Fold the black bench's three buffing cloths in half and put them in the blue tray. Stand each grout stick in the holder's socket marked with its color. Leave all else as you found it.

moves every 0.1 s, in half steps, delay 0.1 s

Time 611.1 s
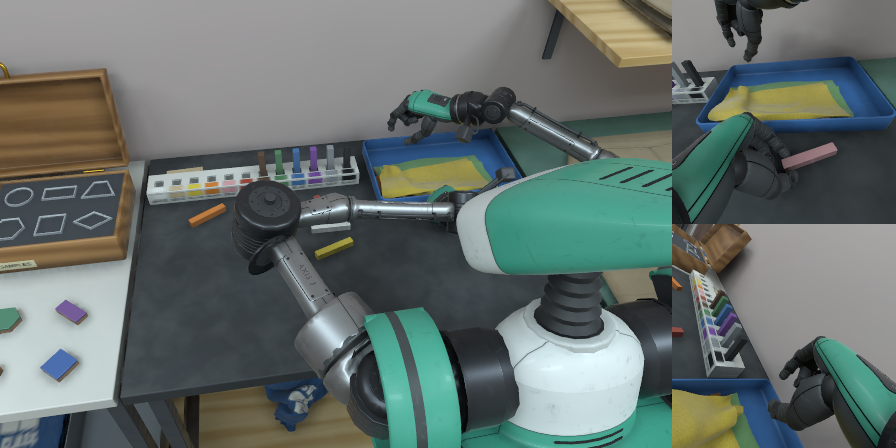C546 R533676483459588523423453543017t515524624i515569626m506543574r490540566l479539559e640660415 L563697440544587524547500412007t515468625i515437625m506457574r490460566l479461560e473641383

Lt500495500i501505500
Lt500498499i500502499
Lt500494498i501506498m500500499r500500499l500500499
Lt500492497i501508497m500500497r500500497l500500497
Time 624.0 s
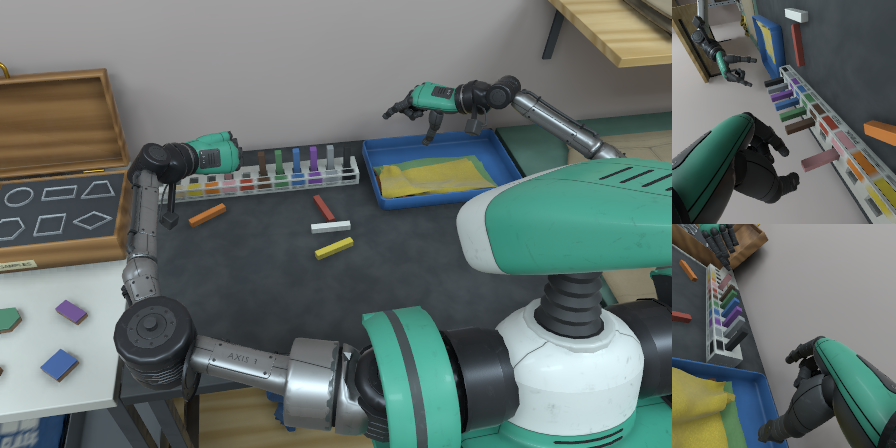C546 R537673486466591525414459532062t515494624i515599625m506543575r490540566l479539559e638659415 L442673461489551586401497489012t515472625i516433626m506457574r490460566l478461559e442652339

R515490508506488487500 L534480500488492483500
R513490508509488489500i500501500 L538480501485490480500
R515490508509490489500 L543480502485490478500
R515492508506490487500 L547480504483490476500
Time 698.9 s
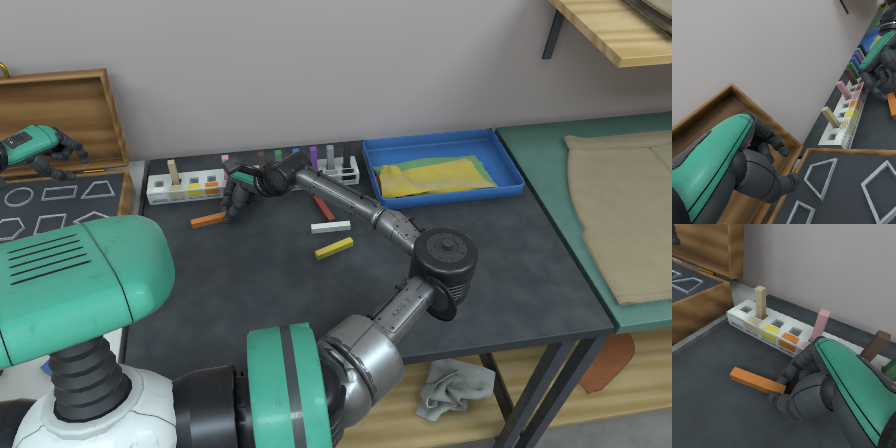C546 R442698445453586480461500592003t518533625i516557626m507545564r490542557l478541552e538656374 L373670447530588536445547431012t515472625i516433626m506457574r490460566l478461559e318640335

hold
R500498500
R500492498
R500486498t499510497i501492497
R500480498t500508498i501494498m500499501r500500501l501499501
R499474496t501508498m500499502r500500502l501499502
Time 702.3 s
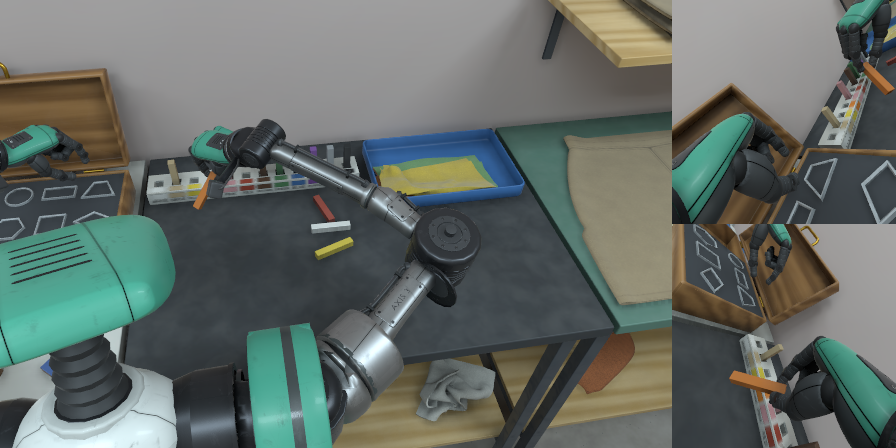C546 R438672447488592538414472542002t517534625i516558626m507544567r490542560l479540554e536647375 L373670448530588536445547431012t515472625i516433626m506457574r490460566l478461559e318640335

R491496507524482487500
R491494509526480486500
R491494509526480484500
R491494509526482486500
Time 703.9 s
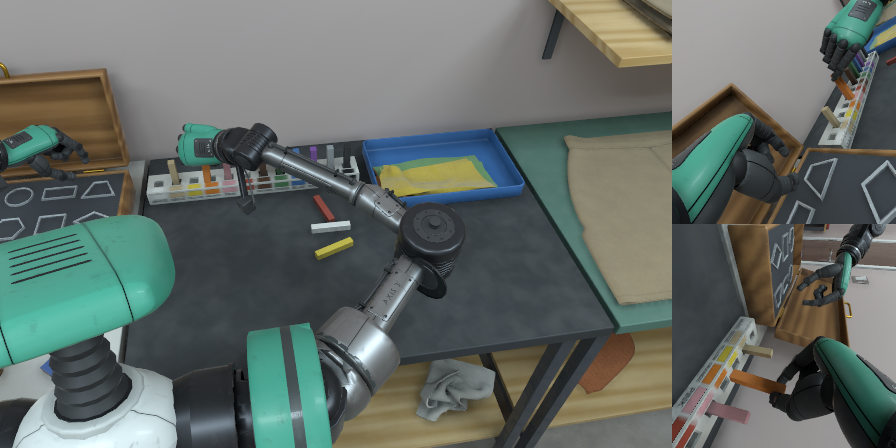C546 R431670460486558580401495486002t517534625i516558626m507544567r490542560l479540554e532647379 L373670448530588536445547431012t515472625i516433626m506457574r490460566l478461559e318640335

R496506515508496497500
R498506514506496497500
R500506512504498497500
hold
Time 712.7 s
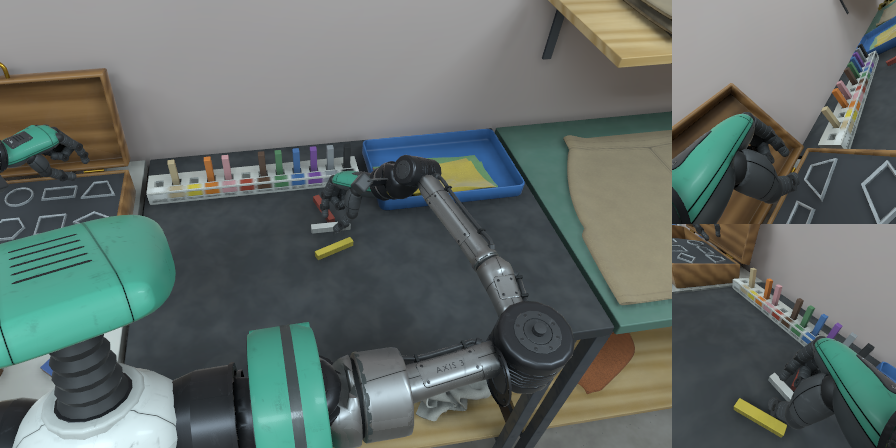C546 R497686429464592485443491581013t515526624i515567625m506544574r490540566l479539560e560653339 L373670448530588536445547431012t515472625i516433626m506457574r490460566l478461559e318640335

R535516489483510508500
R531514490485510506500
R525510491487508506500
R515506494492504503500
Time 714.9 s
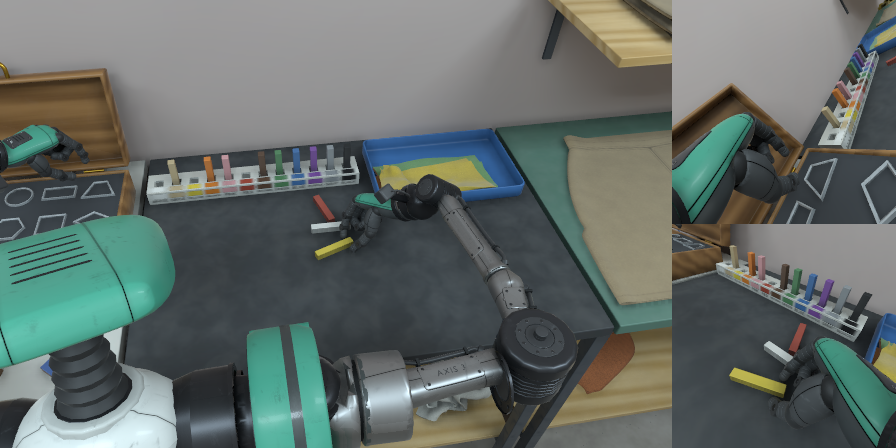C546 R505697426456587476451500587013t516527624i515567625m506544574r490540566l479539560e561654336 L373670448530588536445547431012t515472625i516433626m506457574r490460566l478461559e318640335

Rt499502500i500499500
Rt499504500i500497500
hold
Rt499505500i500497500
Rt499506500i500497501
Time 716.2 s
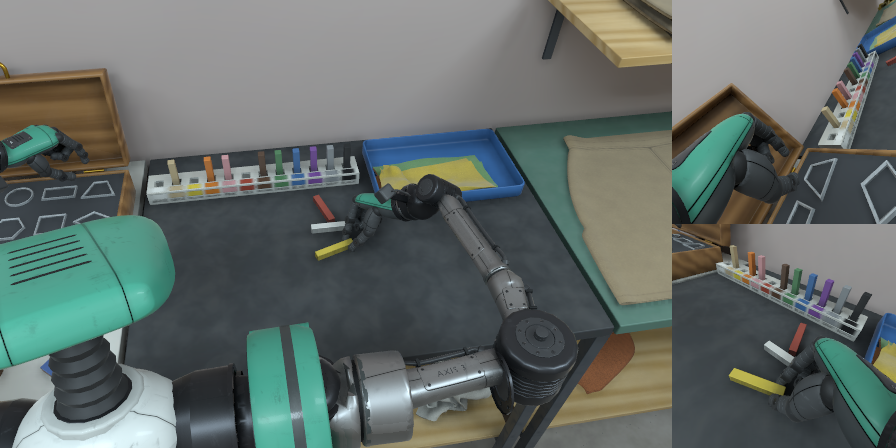C546 R505697426456587475451500587004t516531626i516556626m506543574r490540566l479539560e561654336 L373670447530588536445547431012t515472625i516433626m506457574r490460566l478461559e318640335

Rt499513497i501491498m500500497r500500497
Rm500500497r500500497l501501498
hold
Rt500512497i502491497m500500497r500500497l501501498
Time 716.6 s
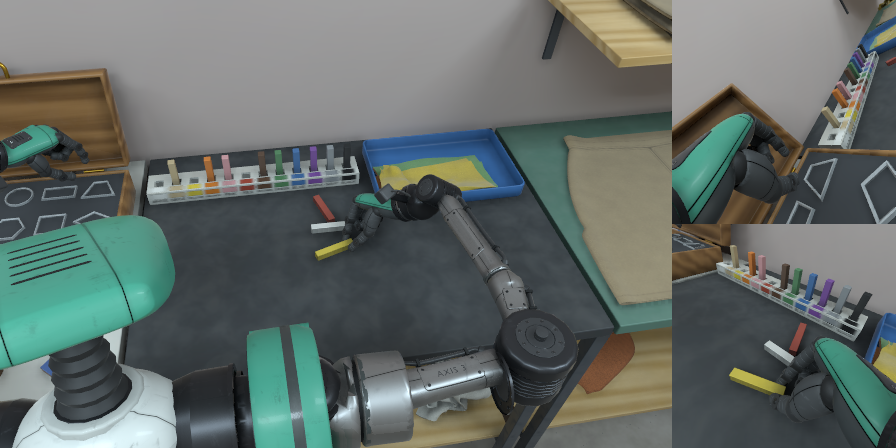C546 R505697426456587475451500587003t516532625i516556627m506544569r490540561l479540556e561654336 L373670447530588536445547431012t515472625i516433626m506457574r490460566l478461559e318640335

hold
Rm501500497r500501498l500500498
hold
hold
Rm500501498r500501499l500501499
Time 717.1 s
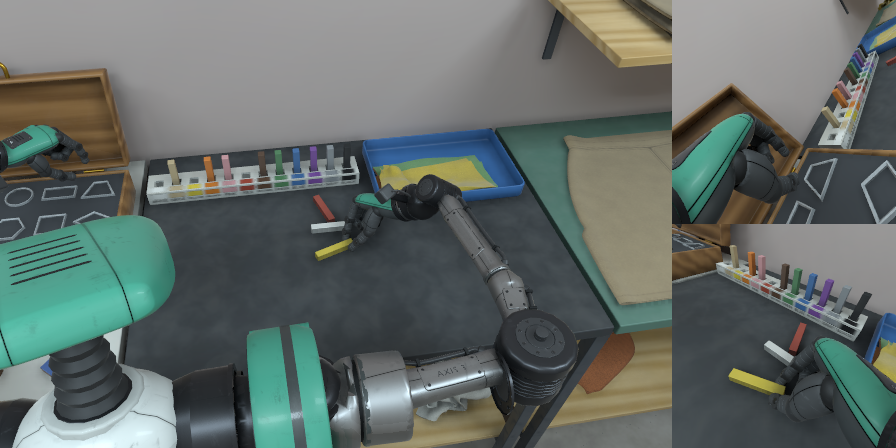C546 R505697426456587475451500587003t516532625i517556626m507544566r490541559l479541553e561654336 L373670447530588536445547431012t515472625i516433626m506457574r490460566l478461559e318640335

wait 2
R498498500
R498492500
R500484500t500511497i501492497
R500480500t500508498i500493498m500500501l500499501
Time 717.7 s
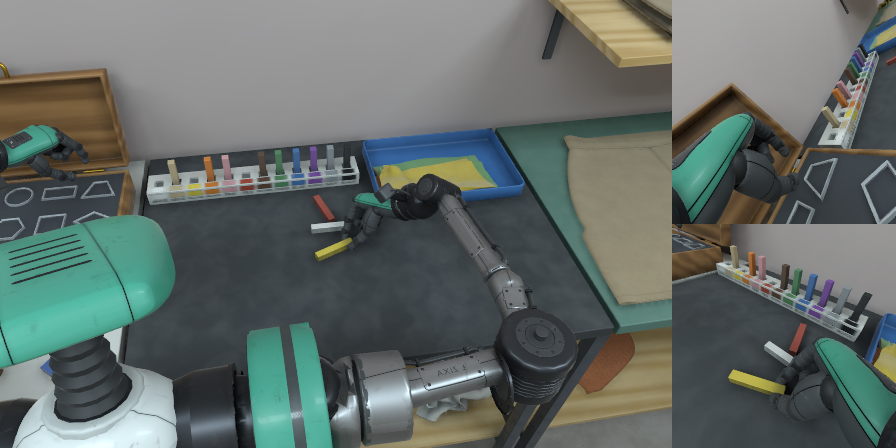C546 R505697426456587475451500587003t516533625i517557627m507545564r490542558l478542553e561654336 L373670448530588536445547431012t515472625i516433626m506457574r490460566l478461559e318640335

R500478500t501508498m500499502r500500501
R498478500500498500500m500499503r500500502
R488476504506494497500l501500501
R475474507511492494500
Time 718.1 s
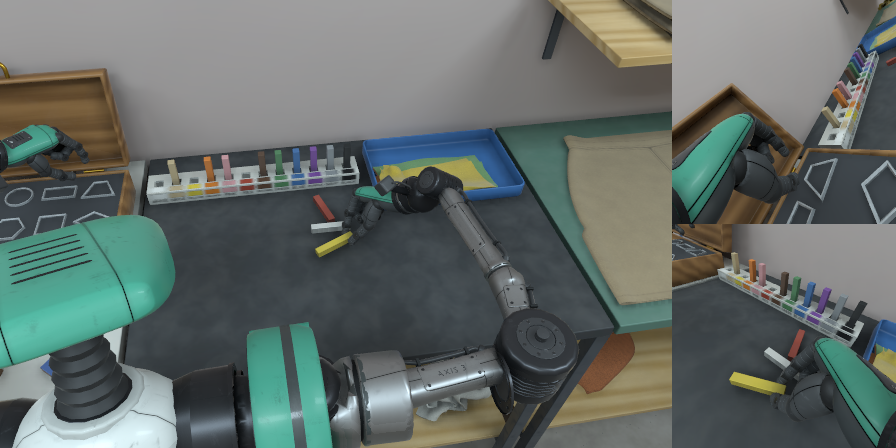C546 R505691426457587475450499586002t515533625i516558627m507544567r490542559l478541554e561654336 L373670448530588536445547431012t515472625i516433626m506457574r490460566l478461559e318640335

R467472508517490492500
R461470511521488489500
R457470512521486489500
R455470512523484489500
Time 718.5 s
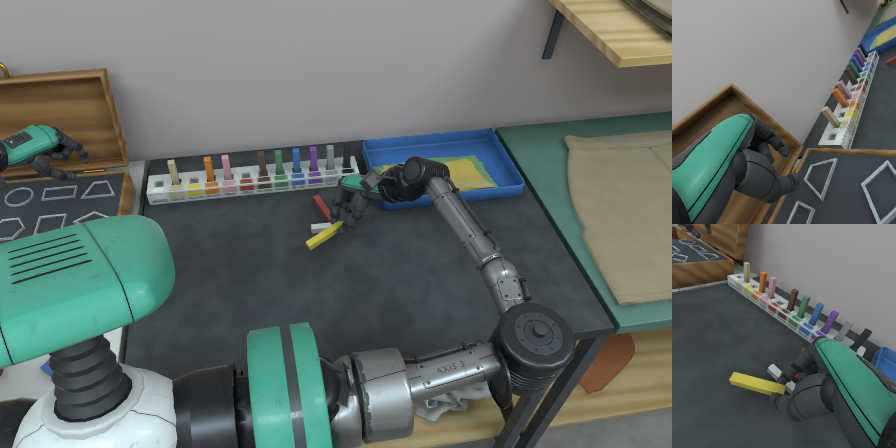C546 R499686429463591483444493582002t515533625i516558627m507544567r490542560l479541554e560653338 L373670448530588536445547431012t515472625i516433626m506457574r490460566l478461559e318640335

R451470514525484489500
R449468515527484488500
R447470515526482486500
R446470515528482486500e490488532
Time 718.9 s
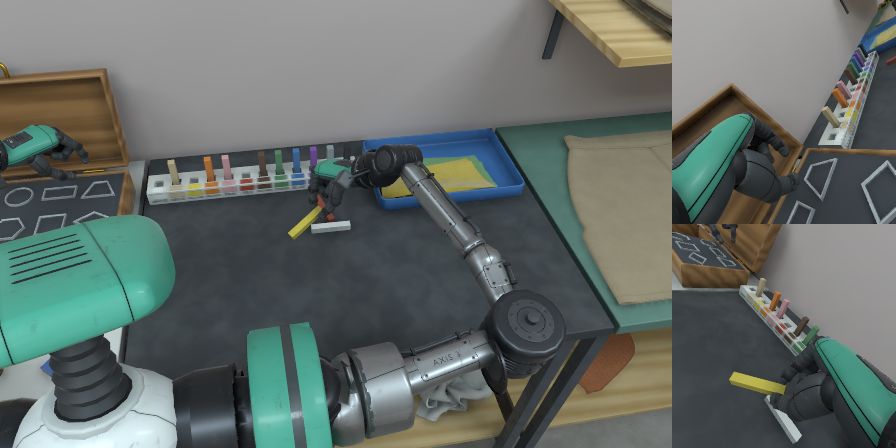C546 R488680432473596496433484572002t515533625i516558627m507544567r490542560l479541554e558653344 L373670448530588536445547431012t515472625i516433626m506457574r490460566l478461559e318640335

R444472515528482486500e488486532
R446474515529482488500e486488530
R446478515529482488500
R444478515528484486500
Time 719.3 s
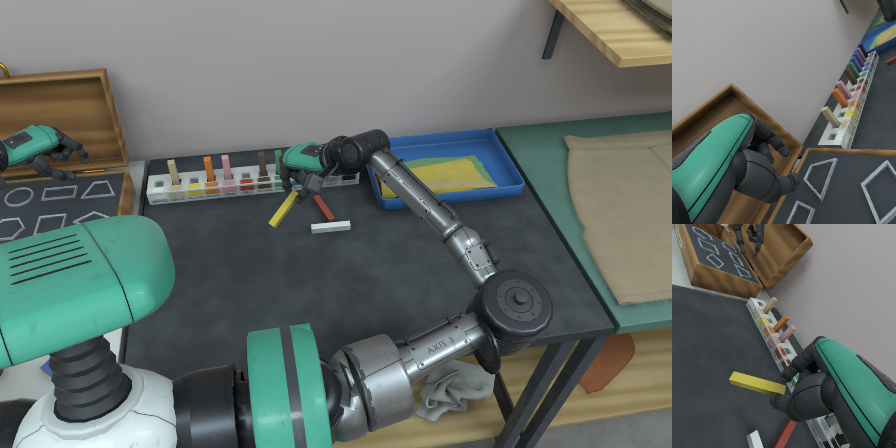C546 R477674436482597514422478558002t515533625i516558627m507544567r490542560l479541554e555651351 L373670448530588536445547431012t515472625i516433626m506457574r490460566l478461559e318640335

R445480513526484486500
R447482515527484488500
R444490515527484488500
R438496516526482486500
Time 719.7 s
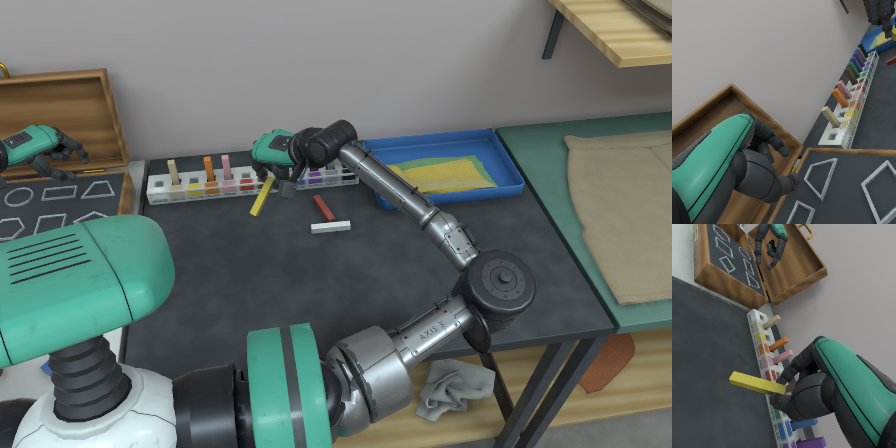C546 R463670441489593534412475541002t515533625i516558627m507544567r490542560l479541554e550649360 L373670448530588536445547431012t515472625i516433626m506457574r490460566l478461559e318640335

R434498519526482486500e469486540
R432498519527484488500
R430498517527484488500
R430502517527484488500t502508498i501491497r500499500
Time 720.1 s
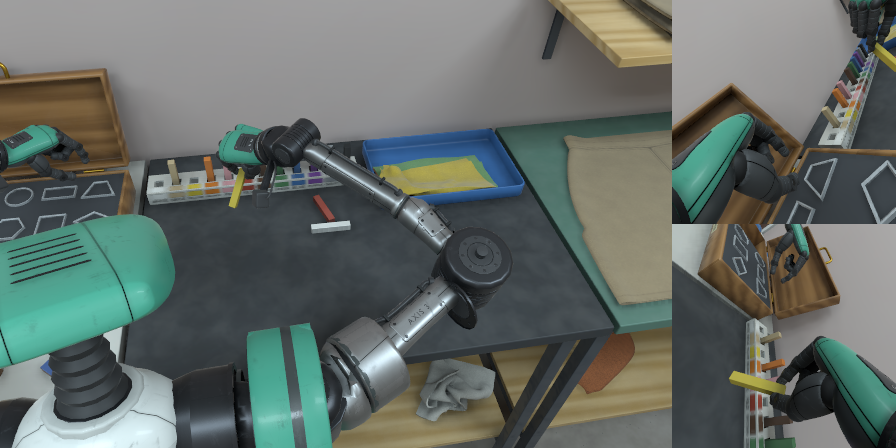C546 R449669446493586551406478524002t515533625i516558627m507544567r490542560l479541554e542647369 L373670448530588536445547431012t515472625i516433626m506457574r490460566l478461559e318640335

R432500519527482488500t502509498i501490497
R434500519526482486500t502510497m500500499r500500499
R438500520526484486500t502511497i502489496l500500499e458490534
R442500520525484489500t501511497m500501498r499501498
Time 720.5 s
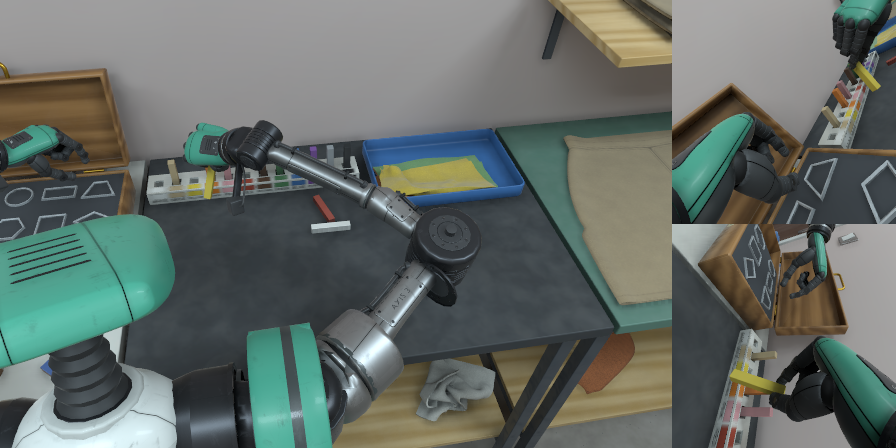C546 R435669450493576564402483509002t516533625i516557627m507544567r490541560l479541554e535646376 L373670448529588536445547431012t515472625i516433626m506457574r490460566l478461559e318640335

R450498521525486491500l500500499
R460500521525486491500
R477504521521486489500
R491506523517488492500
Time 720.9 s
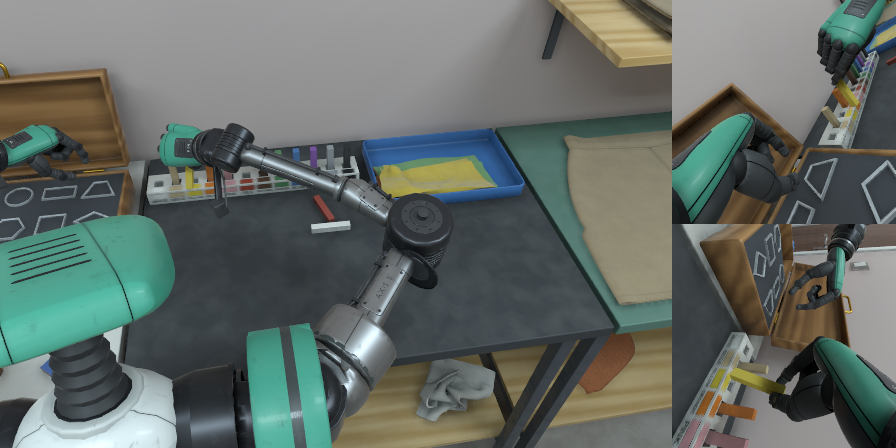C546 R423669456490563577401492494003t517533625i516557626m507545565r490542558l478541553e527645382 L373670448530588536445547431012t515472625i516433626m506457574r490460566l478461559e318640335

R495508523517490494500t500509497i501491497l500500499
R497510523517490492500t500507498i501492498l501500500
R499508520513492494500m500499501r500500501l501500501
R498506514511494494500m500499502r500499502
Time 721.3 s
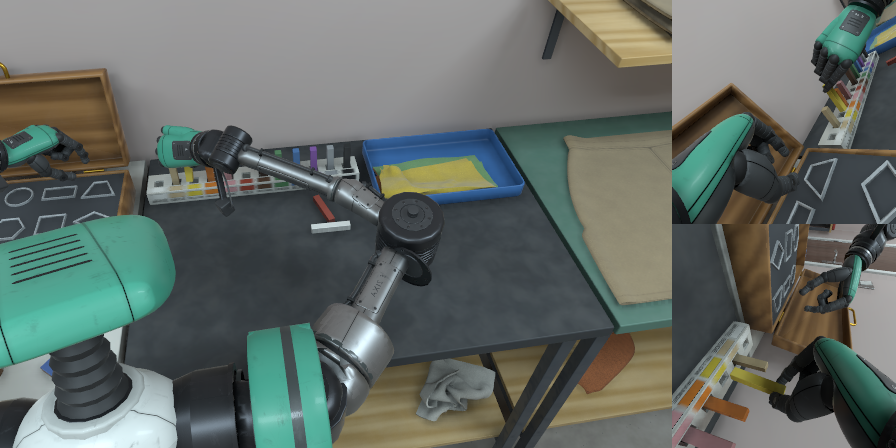C546 R422670460488554583401499486003t517533625i516557626m507545565r490542558l478541552e525646383 L373670448530588536445547431012t515472625i516433626m506457574r490460566l478461559e318640335

R499504508508496497500l500500502
hold
hold
hold
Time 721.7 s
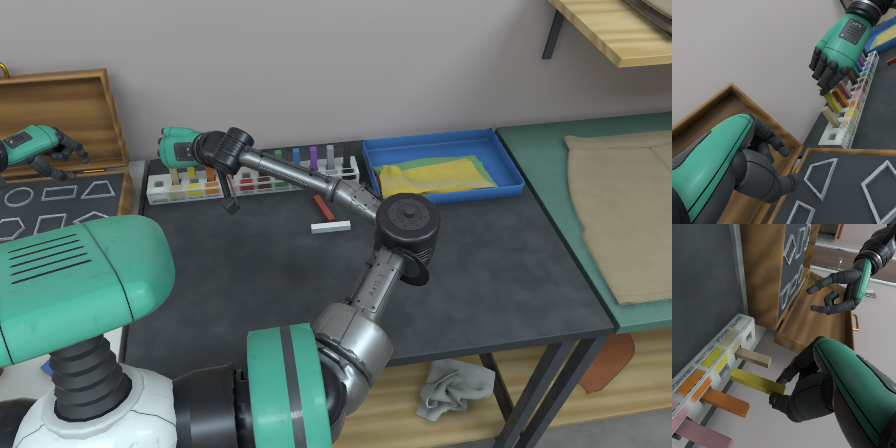C546 R422671463486550585401501483003t517533625i516557627m507544567r490541560l478541555e525647383 L373670448530588536445547431012t515472625i516433626m506457574r490460566l478461559e318640335

R500500498500498500500
R502502500498496498500
R502504500498494498500
R502504500498494500500
R502506502498496500500
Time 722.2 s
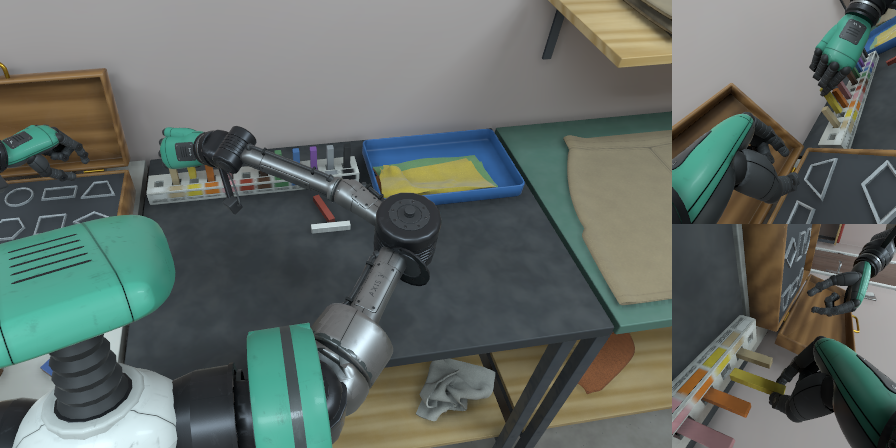C546 R422672463484551585402502480003t517533625i516557627m507544567r490541560l478541555e525647383 L373670448530588536445547431012t515472625i516433626m506457574r490460566l478461559e318640335

R502504500500496498500
hold
hold
hold
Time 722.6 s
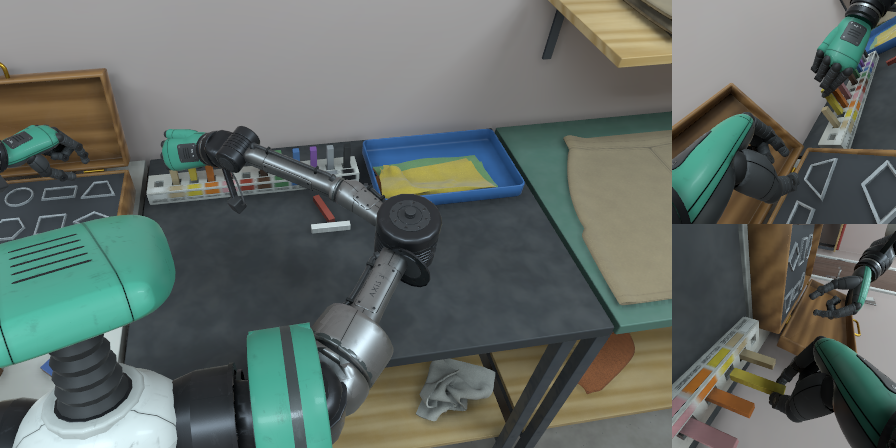C546 R422673463482551584403503477003t517533625i516557627m507544567r490541560l478541555e525648383 L373670448530588536445547431012t515472625i516433626m506457574r490460566l478461559e318640335

R500500500
R498502500
R498504500
R500506500
R500508500
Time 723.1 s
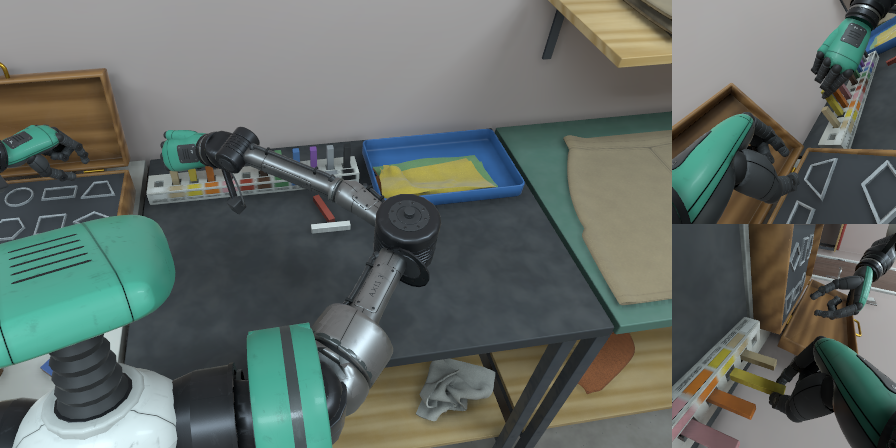C546 R422674463482552584403503477003t517533625i516557627m507544567r490541560l478541555e525648383 L373670448530588536445547431012t515472625i516433626m506457574r490460566l478461559e318640335

R500510498
R500508498
R502506498
R502506500
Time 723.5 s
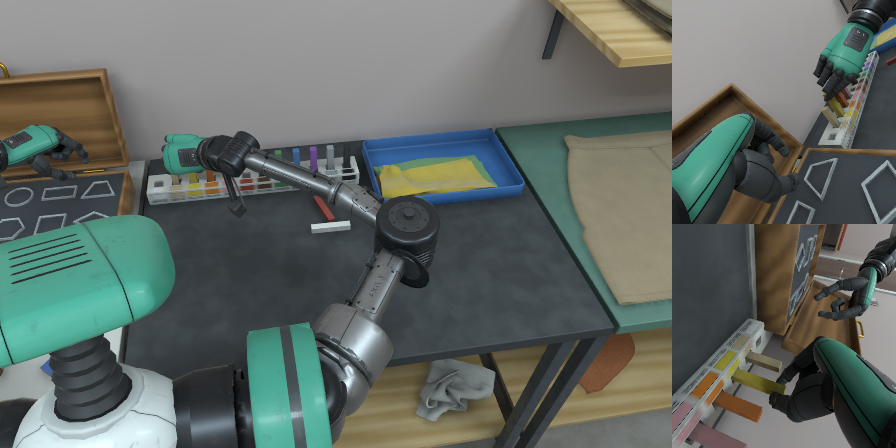C546 R422676463482551584403503477003t517533625i516557627m507544567r490541560l478541555e525649383 L373670448530588536445547431012t515472625i516433626m506457574r490460566l478461559e318640335

R500508500
R500508500t499507498m500500501l501499500
R500506498
hold
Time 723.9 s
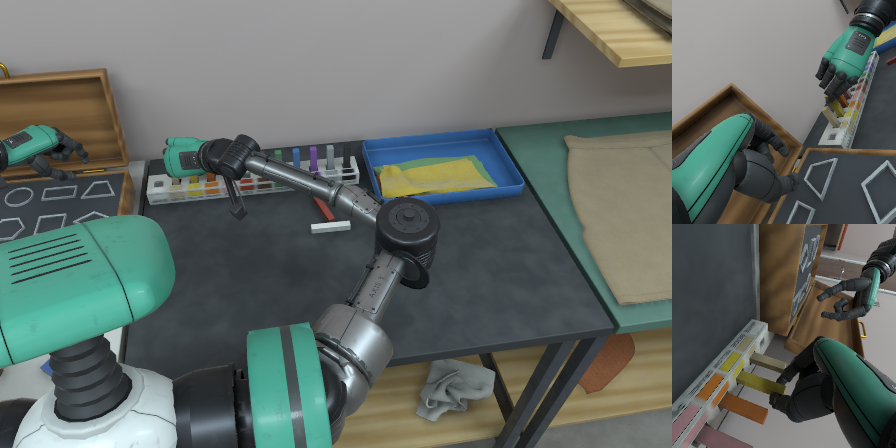C546 R422678463482552584403503477003t516533625i516557627m507544568r490541560l479540555e525650383 L373670448530588536445547431012t515472625i516433626m506457574r490460566l478461559e318640335

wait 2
Rt500504499i501496499
Rt500501500i500499500
Rt500499500i500501500
Rt500498500i500501500
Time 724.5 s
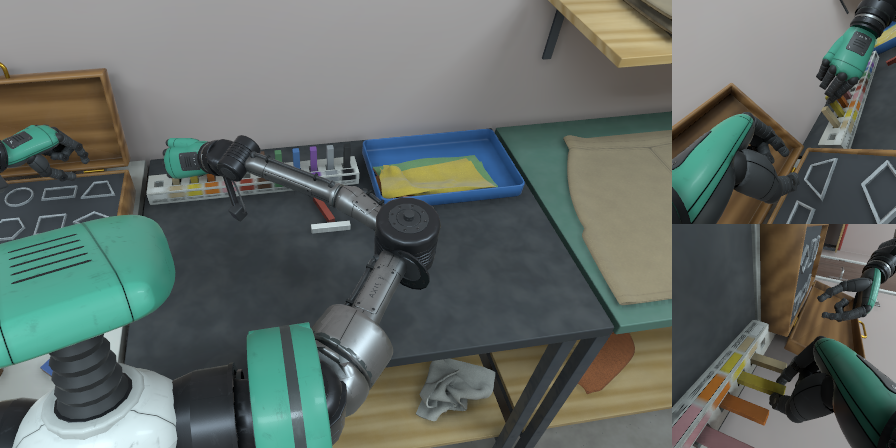C546 R422678463482551584403503477004t516532625i516558627m507544568r490541560l479540555e525650383 L373670448530588536445547431012t515472625i516433626m506457574r490460566l478461559e318640335

Rt500498500i500502500
Rt500497500i500503500
Rt500494499i499509499m500500502r500500502l500500502
Rt499497499i499507499r500499503l500499502
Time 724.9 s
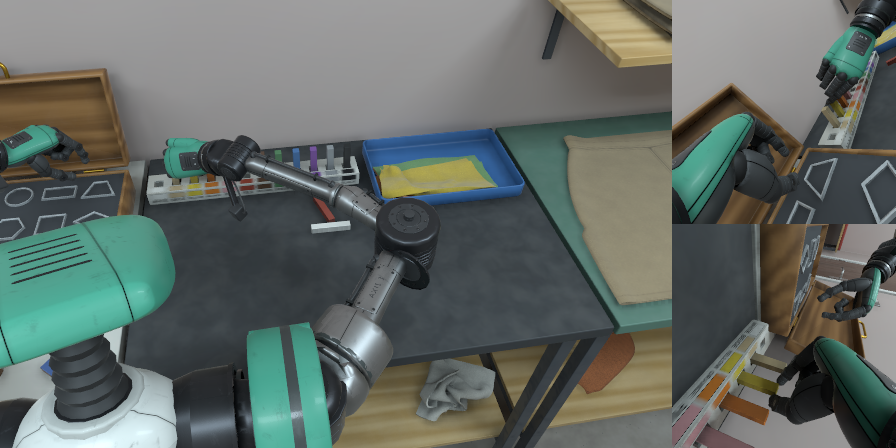C546 R422678463482551584403503477007t516529625i516560627m507544568r490541560l479540555e525650383 L373670448530588536445547431012t515472625i516433626m506457574r490460566l478461559e318640335

Rt499500499i499504499m500500502l500499504
Rm499500502r500499503
Rm499500502
Rt500501500m500500502r500500502
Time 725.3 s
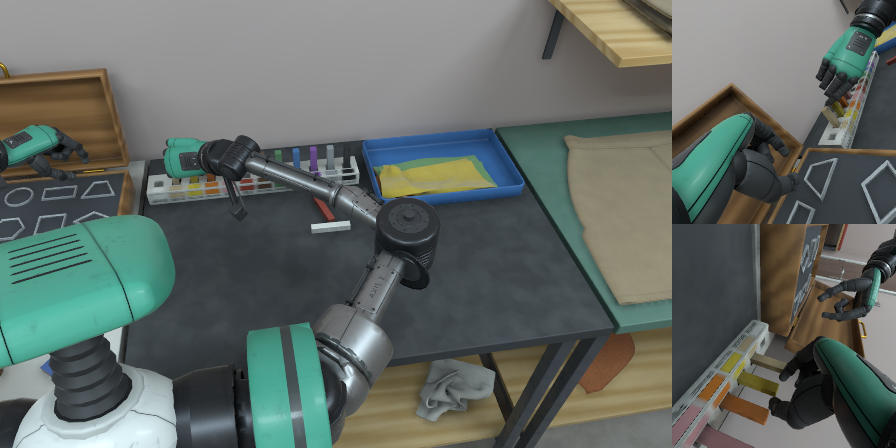C546 R422678463482551584403503477012t515528624i515566626m506544572r490540565l478539559e525650383 L373670448530588536445547431012t515472625i516433626m506457574r490460566l478461559e318640335

Ri500499500m500500502
Rm500500502
hold
Rm500500501r500500501
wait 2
R501494496e502490498
R501488492
R502482488
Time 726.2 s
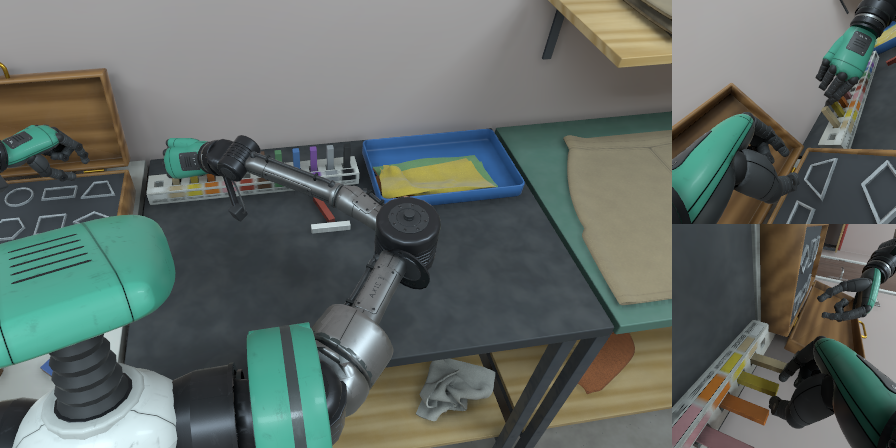C546 R422678462482552584403503477011t515528624i515565626m506543574r490540566l478539559e525649383 L373670448530588536445547431012t515472625i516433626m506457574r490460566l478461559e318640335

R504482483
R504482483
R504486485498500500500
R510490485494504503500
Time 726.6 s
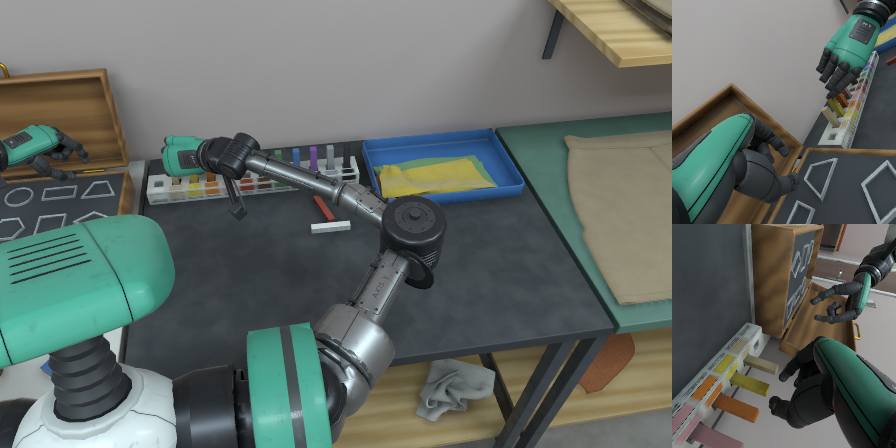C546 R423674460482551584403503478011t515528624i515565626m506543574r490540566l478539559e527647382 L373670448530588536445547431012t515472625i516433626m506457574r490460566l478461559e318640335

R518494484491508507500t500498500i500502500
R524498485489512509500
R528500484487514510500
R530498484485514510500
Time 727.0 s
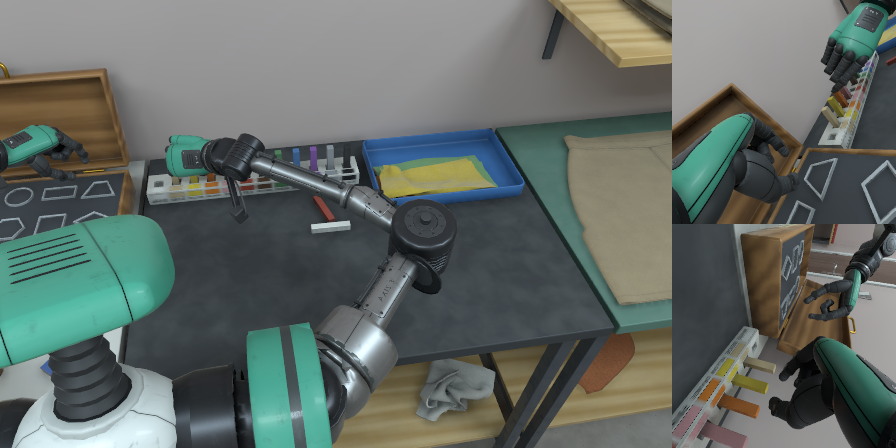C546 R427673456485556581401496484013t515526624i515567626m506544574r490540566l478539559e532648379 L373670448530588536445547431012t515472625i516433626m506457574r490460566l478461559e318640335

R532498484483516510500
R534498485483518510500
R536498485483518512500
R538498485481518513500
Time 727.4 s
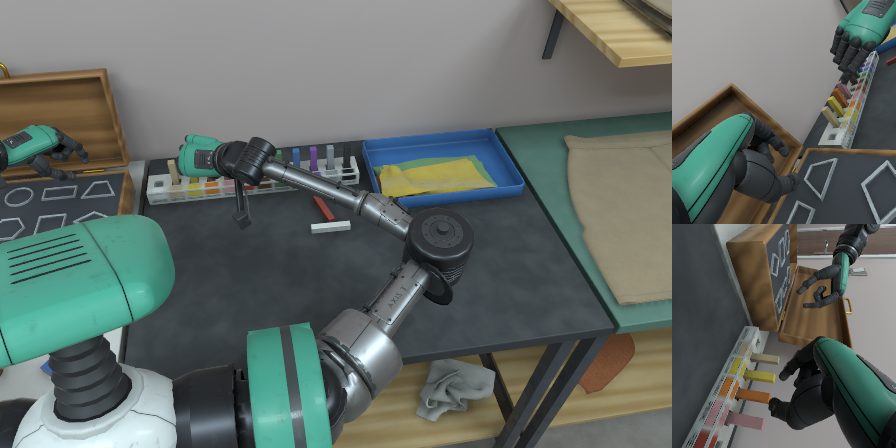C546 R434673453489564576401488496014t515526624i515567626m506544574r490540566l478539559e536648376 L373670448530588536445547431012t515472625i516433626m506457574r490460566l478461559e318640335

R541498487479520513500
R541498487479522513500
R541498487480520515500
R543498486480520515500e525496473
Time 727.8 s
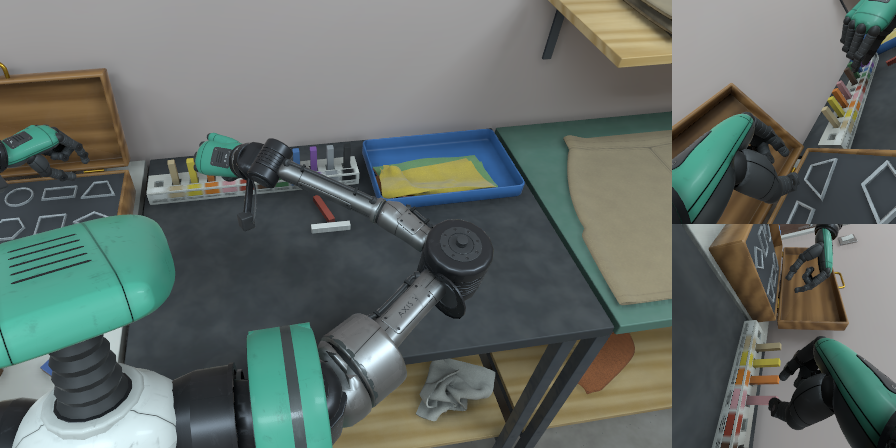C546 R443673450494574567403479514014t515526624i515567626m506544574r490540566l478539559e542649370 L373670448530588536445547431012t515472625i516433626m506457574r490460566l478461559e318640335

R545498486479522513500
R543498488479522513500
R543498488480522515500
R543498488480520515500
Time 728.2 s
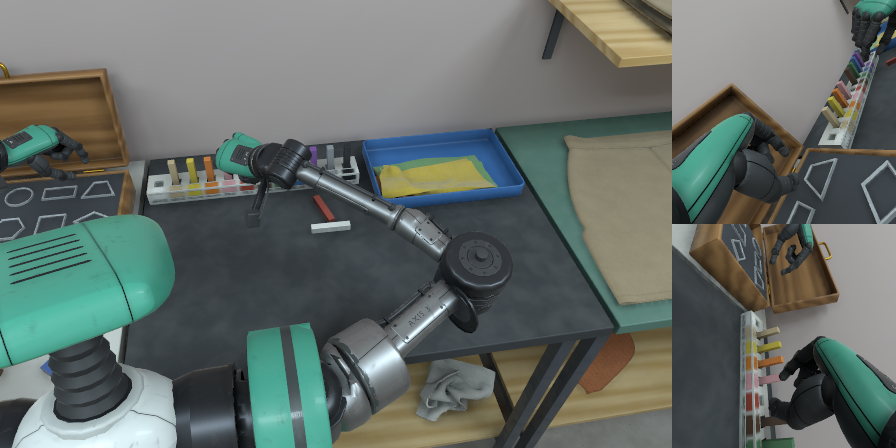C546 R452673446495583556410473533014t515526624i515567626m506544574r490540566l478539559e547649365 L373670448530588536445547431012t515472625i516433626m506457574r490460566l478461559e318640335

R541498489481520513500
R541498489481520513500
R541500491481520513500
R541504493481520513500
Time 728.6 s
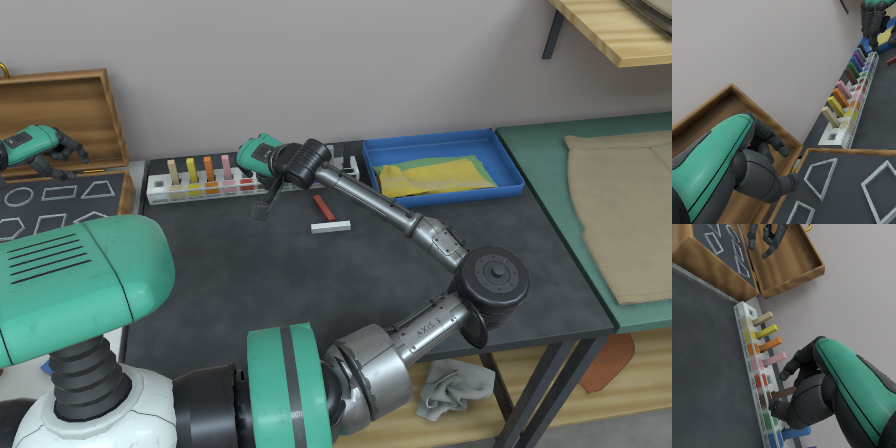C546 R461673444494589545419469550014t515526624i515567626m506544574r490540566l478539559e551650359 L373670448530588536445547431012t515472625i516433626m506457574r490460566l478461559e318640335

R542508495481520513500
R544510494479520513500
R544512496480520515500
R546516496480520515500
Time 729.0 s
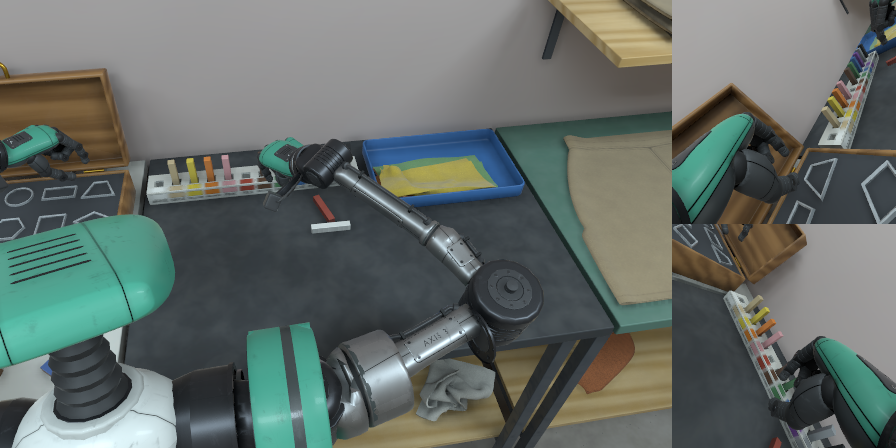C546 R471675442491594532431471566014t515526624i515567626m506544574r490540566l478539559e554651353 L373670448530588536445547431012t515472625i516433626m506457574r490460566l478461559e318640335

R548518496480522515500
R548518496480522515500
R548518496480522515500
R546518496479522513500
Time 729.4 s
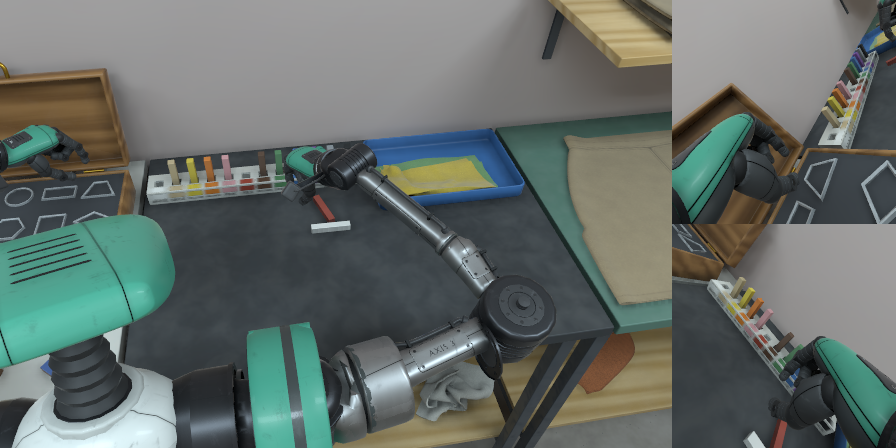C546 R481679441484597519446475581014t515526624i515567626m506544574r490540566l478539559e557652348 L373670448530588536445547431012t515472625i516433626m506457574r490460566l478461559e318640335

R546518496479520513500
R546520496479520513500
R544520496479520513500
R542518497481520513500
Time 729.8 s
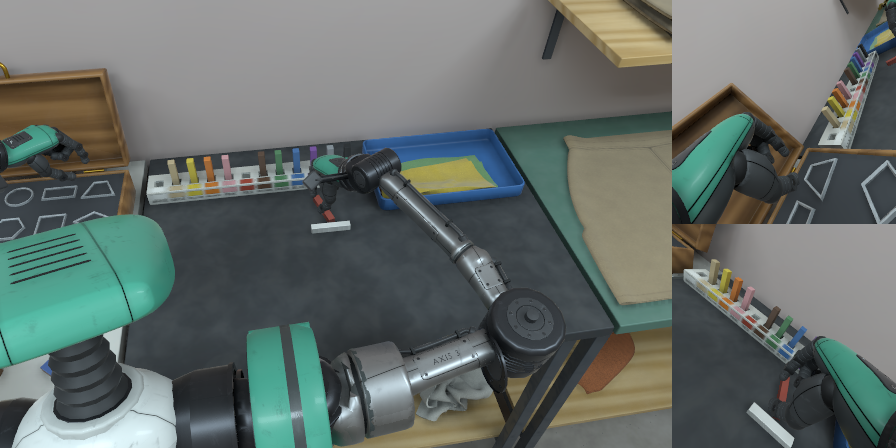C546 R491683439476597507462484591014t515526624i515567626m506544574r490540566l478539559e559653343 L373670448530588536445547431012t515472625i516433626m506457574r490460566l478461559e318640335

R540516497483518512500
R536516495485516510500
R534516498485516510500
R530514498487514510500
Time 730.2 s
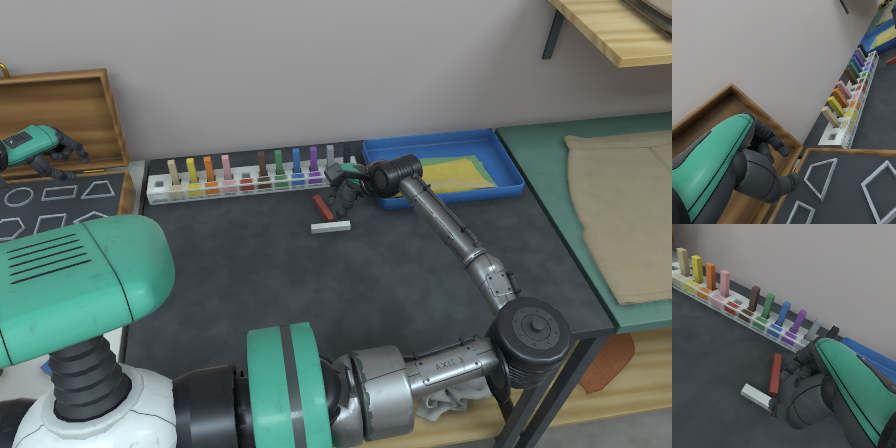C546 R500688438467594498478495597014t515526624i515567626m506544574r490540566l478539559e560653339 L373670448530588536445547431012t515472625i516433626m506457574r490460566l478461559e318640335

R526510497491510507500
R514504496494506503500
hold
R500500500
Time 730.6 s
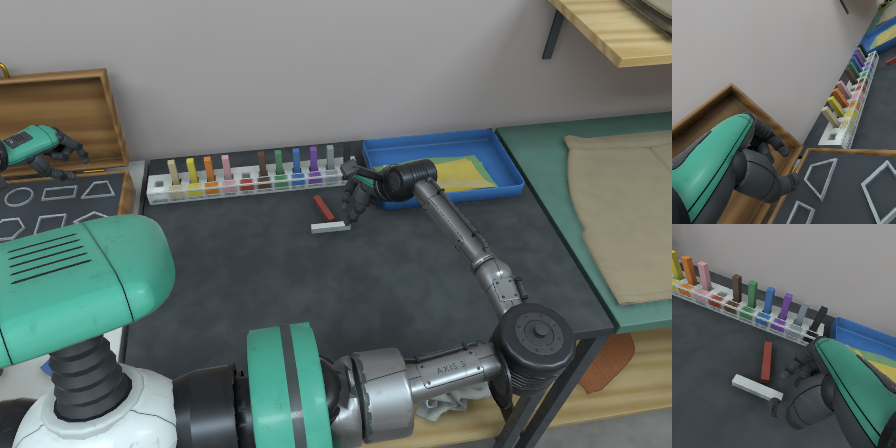C546 R504690438463593494485500599014t515526624i515567626m506544574r490540566l478539559e560653338 L373670448530588536445547431012t515472625i516433626m506457574r490460566l478461559e318640335

hold
hold
R500504500
R500508500
R502512500
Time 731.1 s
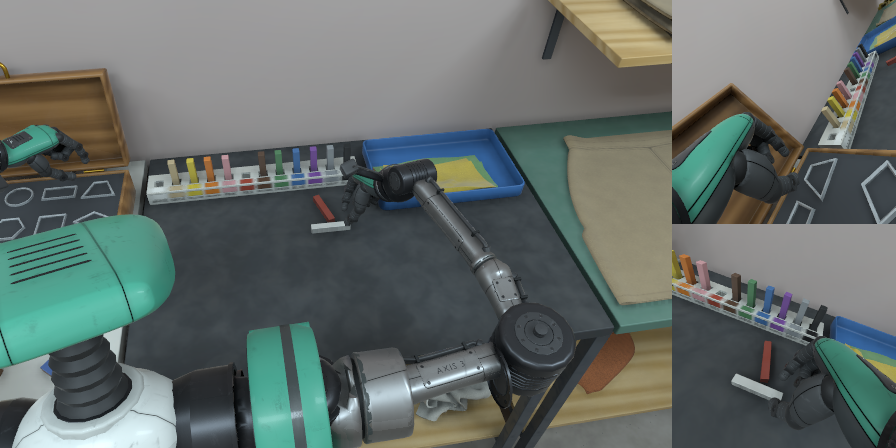C546 R504690438463593494485500599014t515526624i515567626m506544574r490540566l478539559e560653338 L373670448530588536445547431012t515472625i516433626m506457574r490460566l478461559e318640335

R504516497
R502516498
R500514500
R500512500
